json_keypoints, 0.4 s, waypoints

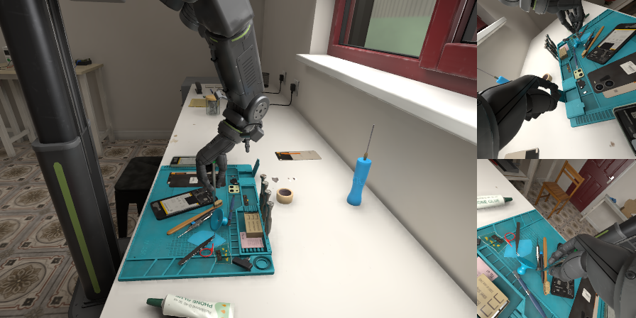R 282 -342 843, 7 -8 -99, -100 2 -7, 1, tips 11 32 104, 20 47 106, 5 44 105, -8 34 52, -18 34 47. L 421 -119 842, -6 0 -100, -13 99 1, 0, tips 28 -65 79, 24 -89 104, 5 -33 54, -8 -32 49, -18 -31 46. Base. Camera 189 -866 1180, 25 86 -45, 96 -26 2
{"right": {"points": [273.4, -332.9, 962.5, 292.5, -342.3, 844.0, 271.6, -341.9, 842.4], "thumb": [11.0, 32.3, 104.5], "index": [20.5, 47.4, 105.7], "middle": [4.7, 44.3, 104.5], "ring": [-7.9, 33.8, 52.1], "little": [-18.2, 33.6, 46.9]}, "left": {"points": [427.8, -119.9, 961.8, 419.7, -109.5, 842.1, 422.2, -129.4, 841.9], "thumb": [27.7, -65.2, 79.1], "index": [23.6, -89.1, 104.2], "middle": [4.6, -33.4, 53.7], "ring": [-7.9, -31.7, 49.4], "little": [-18.2, -31.3, 46.2]}, "base": [0.0, 0.0, 0.000]}

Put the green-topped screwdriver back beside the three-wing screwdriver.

{"right": {"points": [286.4, -380.4, 974.6, 296.3, -398.8, 856.0, 280.8, -386.3, 854.5], "thumb": [12.0, 36.2, 103.5], "index": [19.5, 43.7, 104.7], "middle": [4.8, 44.1, 104.5], "ring": [-7.9, 33.9, 52.0], "little": [-18.0, 33.7, 46.8]}, "left": {"points": [427.7, -119.7, 962.0, 419.6, -109.5, 842.2, 422.1, -129.4, 842.1], "thumb": [27.7, -65.3, 78.9], "index": [24.0, -92.3, 102.3], "middle": [4.6, -33.4, 53.6], "ring": [-7.9, -31.8, 49.3], "little": [-18.1, -31.3, 46.1]}}
